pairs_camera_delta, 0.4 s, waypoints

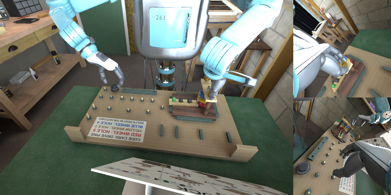R -147 -66 630, 3 75 66, 95 19 -25, 52, tips 15 13 124, 24 80 125, 7 80 125. L 243 -12 541, 3 75 66, -50 58 -64, 17, tips 15 -31 123, 23 -61 125, 6 -65 125. Base. Camera 1306, -3 -75 -66

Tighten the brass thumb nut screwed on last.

R: position x=-1 y=+0 z=+0 grip=+1 thumb thumb_x=+0 thumb_y=-1 thumb_z=+0 index index_x=+0 index_y=+0 index_z=+0 middle middle_x=+0 middle_y=+0 middle_z=+0 | L: position x=-3 y=-1 z=+2 rotation rx=-0.4 ry=-9.7 rz=-8.8 grip=+2 thumb thumb_x=+0 thumb_y=+2 thumb_z=+0 index index_x=+0 index_y=-2 index_z=+0 middle middle_x=+0 middle_y=-1 middle_z=+0 | base forward=+0 left=+0 turn_left=+0.0
